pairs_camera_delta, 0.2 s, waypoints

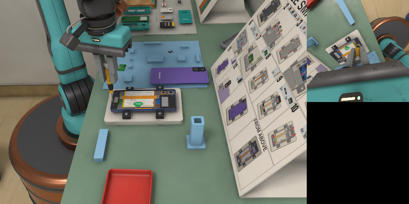R -101 -58 660, 4 75 66, -95 -18 26, 15. Camera 1364, -3 -75 -66

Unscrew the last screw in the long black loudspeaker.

position x=+0 y=+2 z=+2 rotation rx=-1.1 ry=-24.8 rz=-21.7 grip=-15
